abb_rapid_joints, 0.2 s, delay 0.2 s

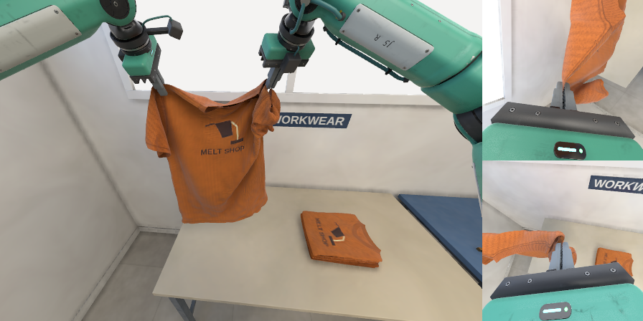R joints 119 31 -78 90 -93 90 -133, 646 -104 816, 62 16 -77, 26 -97 0, 2. L joints 124 40 -86 92 90 -92 -37, 648 206 800, 58 -2 -82, -82 -2 -58, 2. Torso joints 874. Base. Head -2 33. Camera 146 -3 884, 83 -3 -55, -3 -100 0
T_ROB_R: MoveAbsJ [119.4,30.9,-77.5,90.4,-93.3,89.7,-133.2], vmax, fine, tool0;
T_ROB_R: g_MoveTo 1.9;
T_ROB_L: MoveAbsJ [124.1,39.7,-86.0,92.0,89.7,-92.2,-36.8], vmax, fine, tool0;
T_ROB_L: g_MoveTo 2.5;
Set_torso [873.9];
Set_base [0.0,0.0,0.0];
Set_head [-1.8,33.3];

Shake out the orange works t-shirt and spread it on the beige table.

T_ROB_R: MoveAbsJ [119.4,31.0,-77.5,90.6,-93.3,89.8,-133.3], vmax, fine, tool0;
T_ROB_R: g_MoveTo 0.0;
T_ROB_L: MoveAbsJ [124.9,38.9,-86.1,90.6,89.9,-93.3,-38.8], vmax, fine, tool0;
T_ROB_L: g_MoveTo 0.0;
